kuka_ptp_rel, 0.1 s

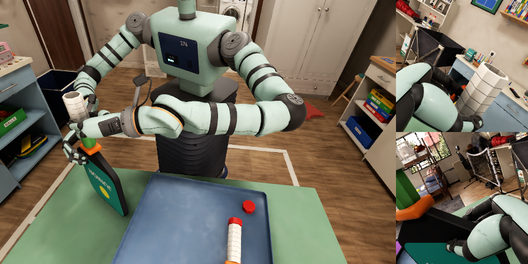R joints 57 32 -50 93 -159 29 -83, 588 68 186, 5 94 -34, 100 -5 0, 8, tips 13 28 105, 19 48 106, 1 49 105. L joints 62 66 -45 102 112 -24 61, 589 107 325, -4 -96 -27, -100 4 0, 18, tips 14 -17 105, 13 -58 106, 5 -37 53. Torso joints 192. Base. Camera 756 525 599, -66 -43 -62, -57 82 5

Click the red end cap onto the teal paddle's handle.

R: GRIP(0.0)
L: PTP_REL {A1 -1.11, A2 -0.69, A3 0.26, A4 -0.29, A5 -0.03, A6 0.28, A7 -1.30}
L: GRIP(2.3)
